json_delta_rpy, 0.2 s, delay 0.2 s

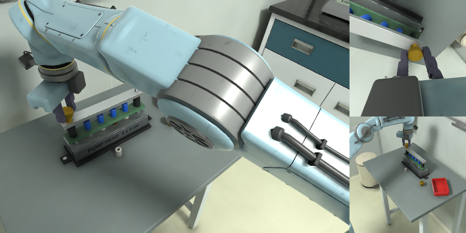R 732 223 149, 0 0 -100, -57 82 0, 29. Camera 297 335 527, 50 -52 -69, -65 -75 8

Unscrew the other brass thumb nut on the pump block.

{"arm": {"position": {"x": 1.3, "y": 4.8, "z": 0.1}, "rotation": {"roll": 0.0, "pitch": 0.0, "yaw": 22.6}, "grip": 0.26}}
